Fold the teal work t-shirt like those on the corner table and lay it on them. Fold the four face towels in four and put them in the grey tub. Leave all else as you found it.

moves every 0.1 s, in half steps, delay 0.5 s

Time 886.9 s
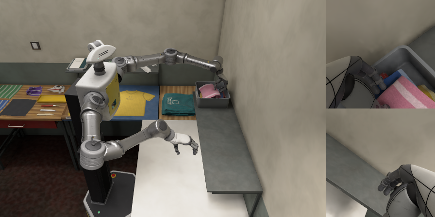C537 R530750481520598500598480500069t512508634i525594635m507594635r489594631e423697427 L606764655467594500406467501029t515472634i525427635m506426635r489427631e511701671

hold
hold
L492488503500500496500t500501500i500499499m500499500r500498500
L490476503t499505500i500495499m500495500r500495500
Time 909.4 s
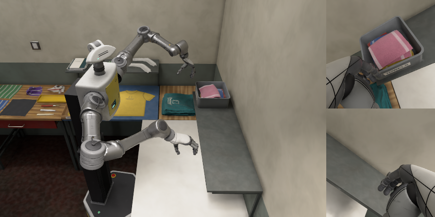C537 R530750481520598500598480500069t512508634i525594635m507594635r489594631e423697427 L541738667467594493408466481099t509506634i525391635m506392635r489391631e462677720

done
